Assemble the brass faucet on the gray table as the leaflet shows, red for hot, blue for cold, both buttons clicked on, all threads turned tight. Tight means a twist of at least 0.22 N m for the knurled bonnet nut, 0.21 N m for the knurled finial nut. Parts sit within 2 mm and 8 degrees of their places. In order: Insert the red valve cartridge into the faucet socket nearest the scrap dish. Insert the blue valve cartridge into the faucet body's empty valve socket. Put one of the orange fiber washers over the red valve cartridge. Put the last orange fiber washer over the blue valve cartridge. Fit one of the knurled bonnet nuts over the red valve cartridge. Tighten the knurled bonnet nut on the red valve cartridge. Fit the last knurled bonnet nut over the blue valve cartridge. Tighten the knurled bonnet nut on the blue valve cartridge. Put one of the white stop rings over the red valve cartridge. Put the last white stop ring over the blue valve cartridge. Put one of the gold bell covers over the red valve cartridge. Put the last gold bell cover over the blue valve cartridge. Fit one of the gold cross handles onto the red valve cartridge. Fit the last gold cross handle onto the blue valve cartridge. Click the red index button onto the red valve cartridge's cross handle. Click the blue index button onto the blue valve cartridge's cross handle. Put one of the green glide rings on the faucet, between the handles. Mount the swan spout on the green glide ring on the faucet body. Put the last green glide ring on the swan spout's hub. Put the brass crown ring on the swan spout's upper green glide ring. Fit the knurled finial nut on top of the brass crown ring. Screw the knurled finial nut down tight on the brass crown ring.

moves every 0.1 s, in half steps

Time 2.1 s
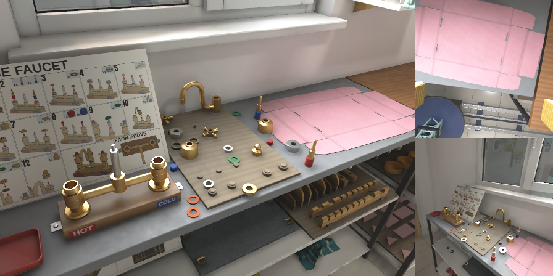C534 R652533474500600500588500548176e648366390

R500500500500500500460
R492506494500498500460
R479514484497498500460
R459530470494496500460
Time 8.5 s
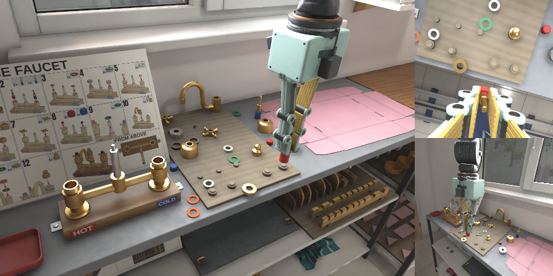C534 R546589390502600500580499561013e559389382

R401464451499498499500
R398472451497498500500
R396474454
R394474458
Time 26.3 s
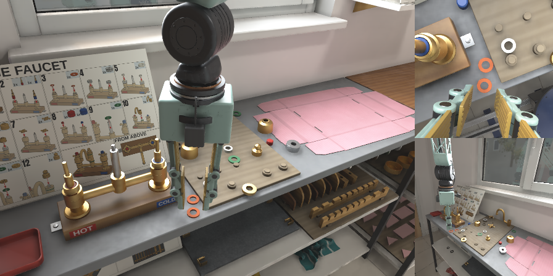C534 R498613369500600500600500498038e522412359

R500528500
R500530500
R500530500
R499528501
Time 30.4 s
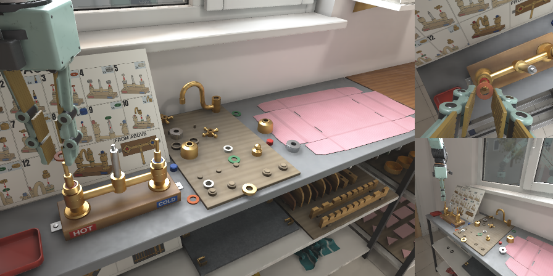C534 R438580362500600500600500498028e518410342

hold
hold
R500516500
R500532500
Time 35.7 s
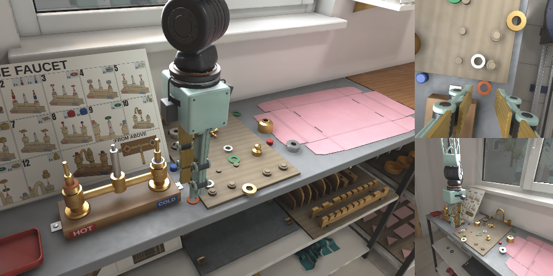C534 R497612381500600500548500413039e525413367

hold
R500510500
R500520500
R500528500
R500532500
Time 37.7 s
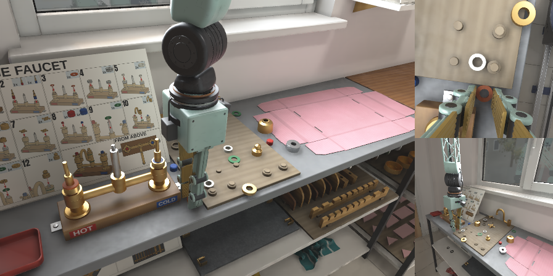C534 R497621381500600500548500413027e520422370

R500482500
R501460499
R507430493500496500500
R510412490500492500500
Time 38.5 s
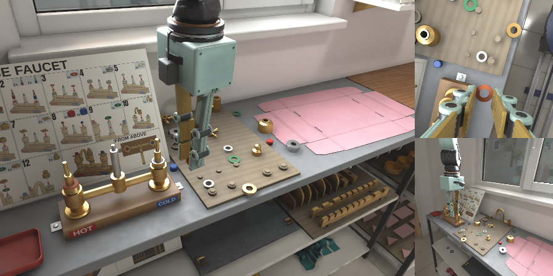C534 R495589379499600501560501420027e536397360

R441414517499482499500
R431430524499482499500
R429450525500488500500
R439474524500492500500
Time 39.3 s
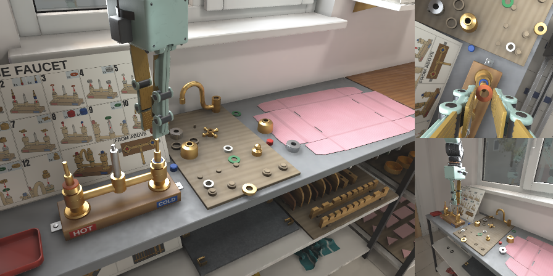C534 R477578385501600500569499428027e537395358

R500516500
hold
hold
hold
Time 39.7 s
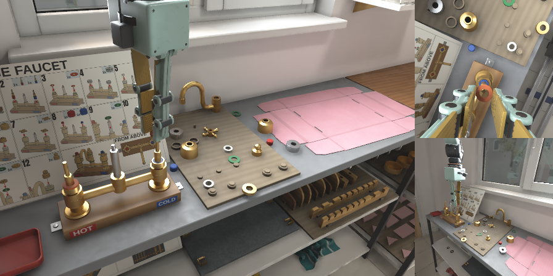C534 R477579385500600500569500428027e536396359

R499516501
R497532500
R497544500
R500544500
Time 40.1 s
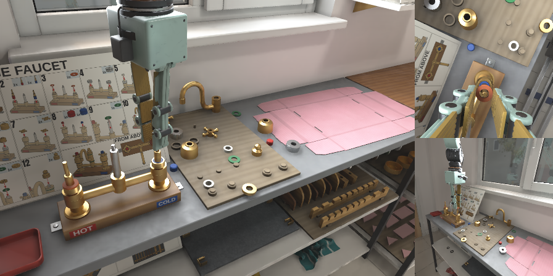C534 R477586385501600500569499428027e533400360

R501536499
R500528500
R501522499
R500526500
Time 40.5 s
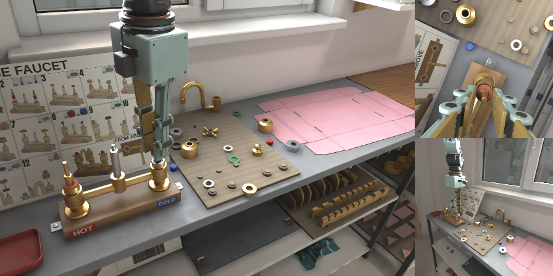C534 R477592385500600500569500428027e530404361

R500526500
R500524500
R500516500
hold
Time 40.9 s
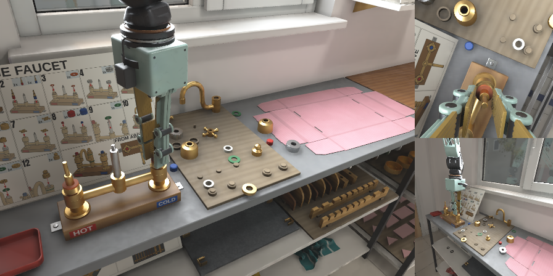C534 R477597385500600500569500428027e527408363

hold
hold
R500502500500500500510
R500500500500500500507
hold
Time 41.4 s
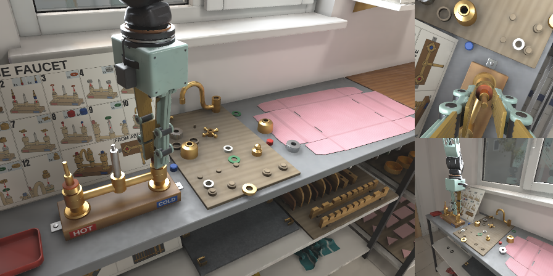C534 R477597385500600500569500428031e527408363

hold
R500498500
R500484500
R500466500
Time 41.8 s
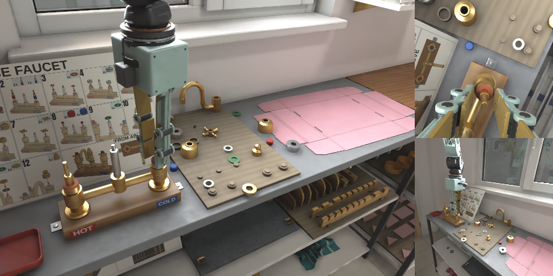C534 R477595385500600500569500428035e528407362

R500452500
R501448501
R501448501
R506452503500500500500
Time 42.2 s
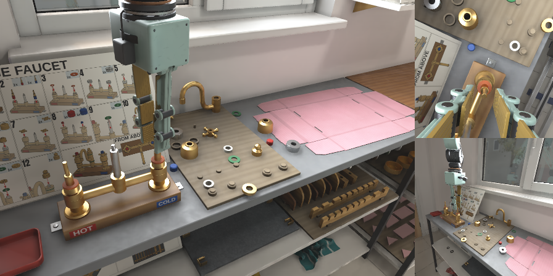C534 R477585385500600500569501428035e534399360

R523462511
R545472523500498500514
R569488539499490499500
R583500547497480497500
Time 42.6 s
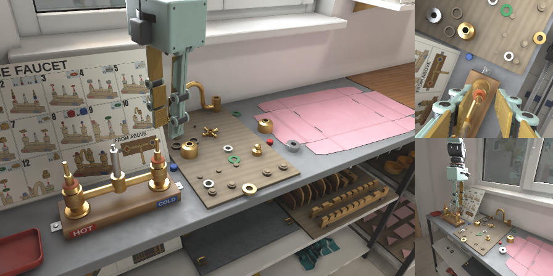C534 R486579390499600500571501430046e541393362

R586510550500470497500
R585512546500466497500
R580516541500464497500
R578520544501462499500
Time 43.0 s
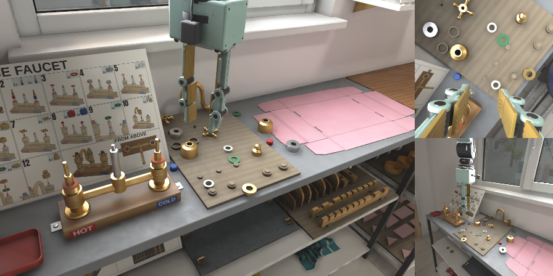C534 R503581400499600499586500449049e549391371

R579520543501462499500
R579520543503462497500
R579522543503462497500
R578524541501462499500
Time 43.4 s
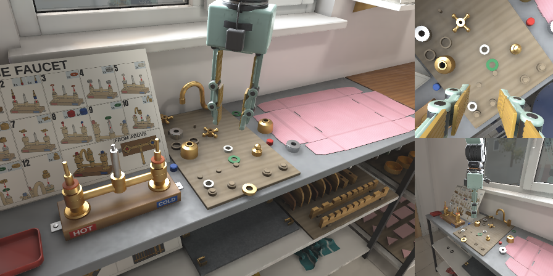C534 R520586409499600500597501475049e556391381

R579526543501462499500
R580528544503462497500
R582528543503464497500
R580528544503464497500
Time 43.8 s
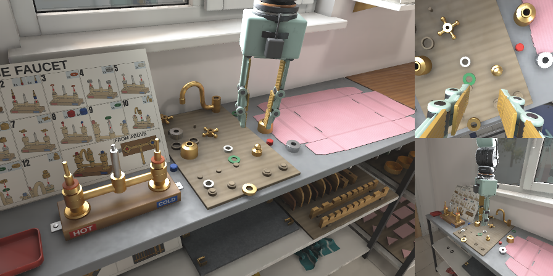C534 R537591418498600500600502503049e563394393

R580528544503462497500
R580530544504462499500
R586534547504466499500
R586538547503472497500
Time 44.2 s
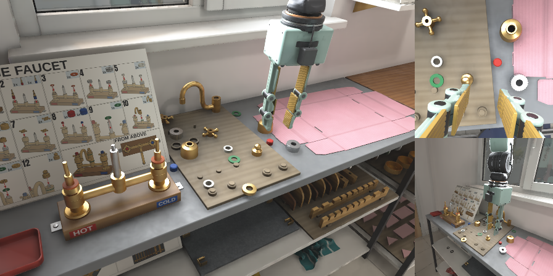C534 R554598428498600501596502529049e572398406

R579538546500482497500
R568538537
R548534526500500497500
R527534513500502497500
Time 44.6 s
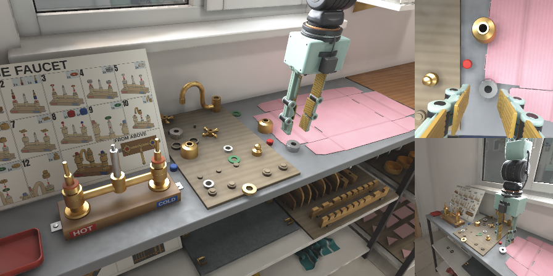C534 R568605435498600500593501537049e579405418

R510532504500502497500
R504526501
R501516499
hold
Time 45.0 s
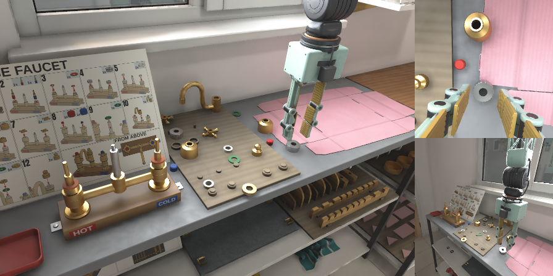C534 R569611436500600500593500536049e578409422

hold
hold
R499510501
R497518500
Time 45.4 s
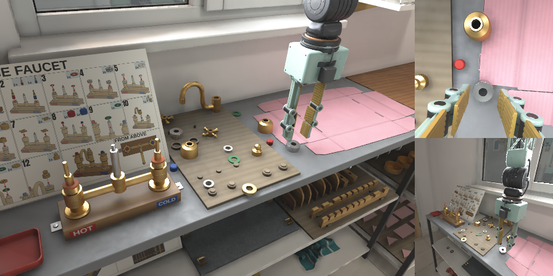C534 R569611436500600500593500536049e578410422

R497528500
R499532499
R500532500
R500526500
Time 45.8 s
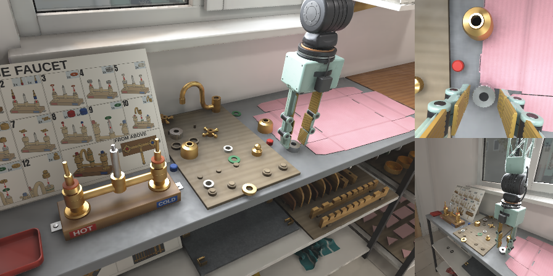C534 R569618436500600500593500536049e575416425

R501518499
R500512500
R500506500
hold
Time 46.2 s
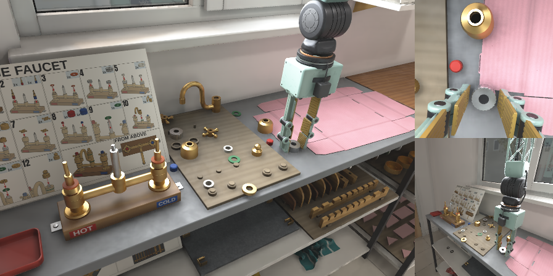C534 R569621436500600500593500536049e574418427

hold
R500500500500500500481
hold
R500502500
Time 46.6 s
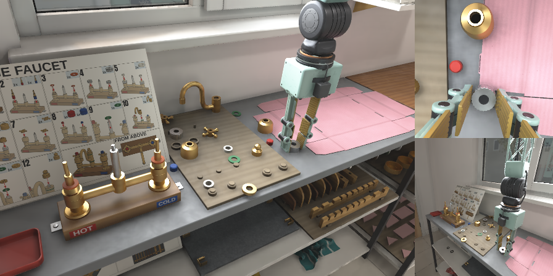C534 R569621436500600500593500536038e574419427

hold
hold
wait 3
R500486500
R499472499
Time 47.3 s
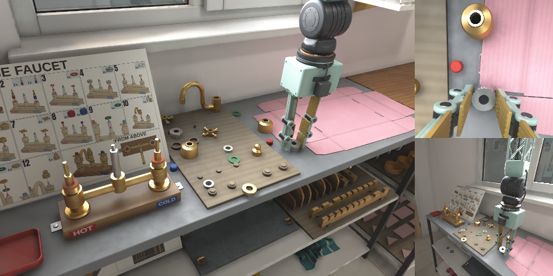C534 R569619436500600500593500536038e574418427

R486462491501496501500
R469462483501492501500
R445458470501484501500
R428448461501478501500
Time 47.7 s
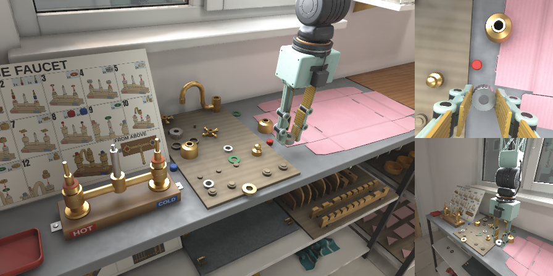C534 R561610431499600502590500544038e572410419

R415446454500472500500
R411448453500468500500
R408452453499464499500
R408454453499462499500
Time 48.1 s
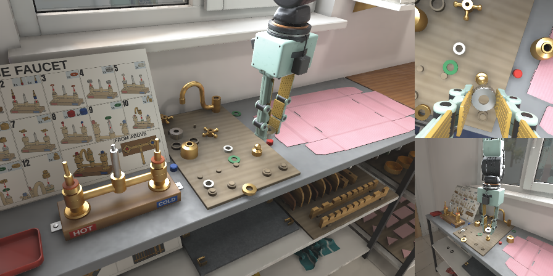C534 R542600421500600502577499564038e562401402

R410456451497462500500
R408458450496462501500
R407460449496462501500
R405462450497462500500
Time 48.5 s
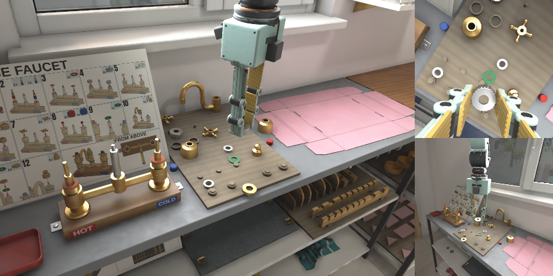C534 R523591411501600501556498583038e555396387

R407464449497462500500
R404466449496462501500
R403466447496462501500
R404468449496464501500
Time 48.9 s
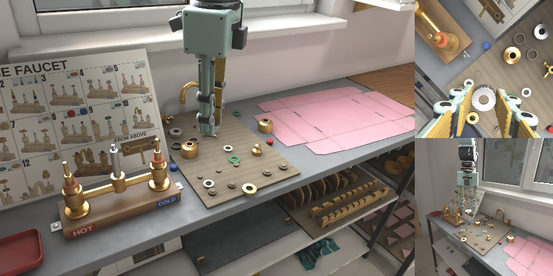C534 R504583400502600500531499595038e547393373

R404470449496464501500
R403472447496464501500
R403474447497466503500
R403476447497466503500
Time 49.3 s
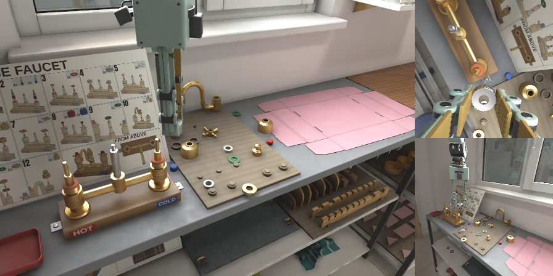C534 R483578389503600500505500600038e540394362

R403480447497466503500
R401482449497466500500
R400486447499468501500
R400488447499470504500
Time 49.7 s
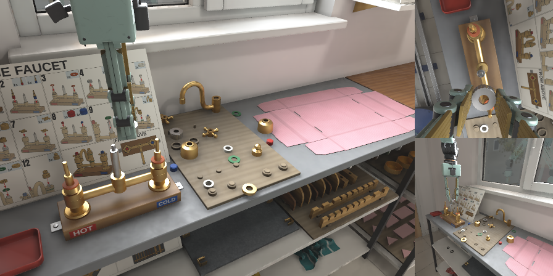C534 R462574377505600500481501598038e532399353

R403492447499472507500
R404494449499476507500
R414500453499482507500
R429508463501488507500
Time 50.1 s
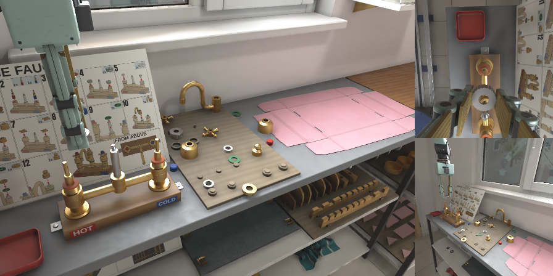C534 R444573367503600500465501594038e523405345

R453516476
R473520487500498506500
R490526496
R497524500
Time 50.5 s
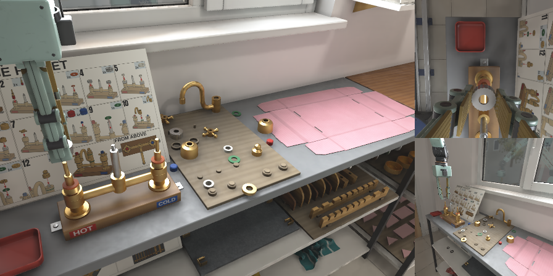C534 R439578364501600500464500593038e519409343

R500514503
R501504501
hold
hold
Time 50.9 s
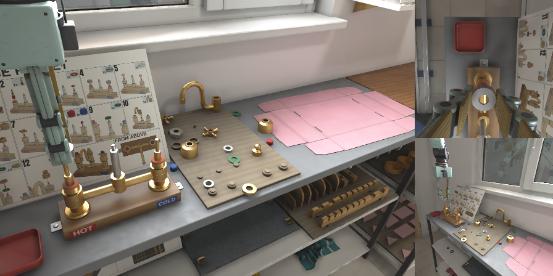C534 R439579364500600500464500593038e519410343

R500512500
R500526500
R500540500
R500542500
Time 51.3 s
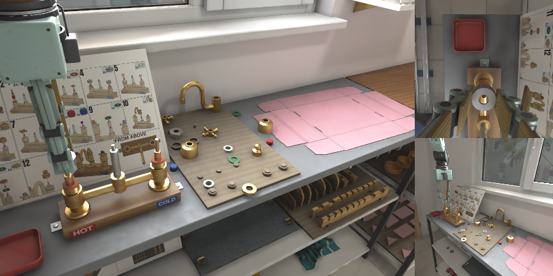C534 R439585364501600500464500593038e517413344

R500542500
R501540499
R501534499
R500522500
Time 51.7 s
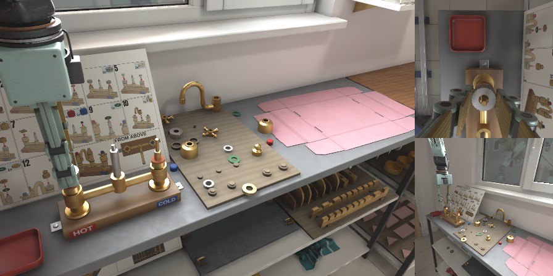C534 R439592364500600500464500593038e513418345

R500516500
R500514500
R500514500
R500514500
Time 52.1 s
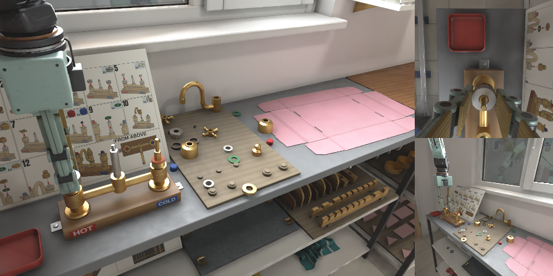C534 R439595364500600500464500593038e512420345

R500514500
R500512500
R500506500
hold
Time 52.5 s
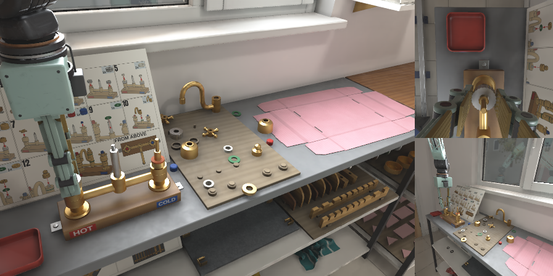C534 R439597364500600500464500593038e511422345

hold
R501500501499518501500
R501500501499540501500
R500500500500562500500
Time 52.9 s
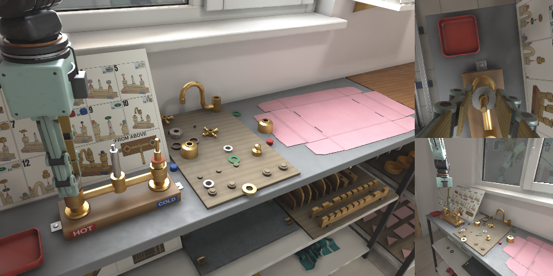C534 R439598364499600500482500598038e511421346

R500500500500576497500
R500500500500582497500
R500500500500582500500
R500500500500582503500
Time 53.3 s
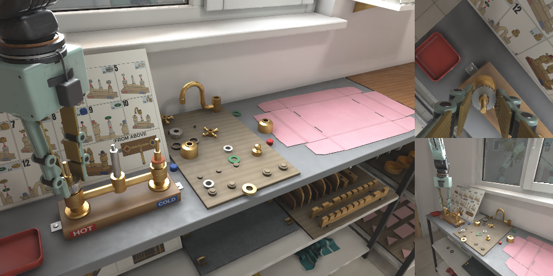C534 R439598364500600500541500591038e511422345

R500500500501582501500
R500500500500582500500
R500500500499584499500
R501500501499584499500
